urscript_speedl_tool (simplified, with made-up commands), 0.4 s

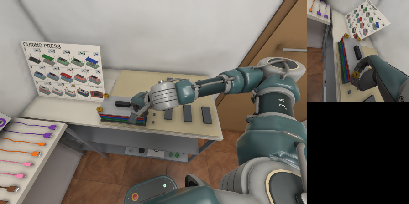R -53 455 277, -1 100 0, -69 -1 72, 23, tips 21 29 124, 23 67 125, 5 68 125, -10 43 56, -22 42 51. Base. Head -17 53. Camera 566, 0 80 59, 100 0 0

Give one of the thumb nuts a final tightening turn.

speedl(in_tool([-0.005, 0.003, 0.003, 0.01, 0.00, -0.65]), a=5)
rq_move(167)
set_thumb([-0.010, -0.007, 0.000])
set_index([0.000, 0.010, 0.000])
set_middle([0.003, 0.002, 0.000])
set_ring([0.000, -0.006, 0.015])
set_little([0.001, -0.005, 0.013])
set_base([0.000, 0.000, 0.000])
set_head([0.00, 0.00])
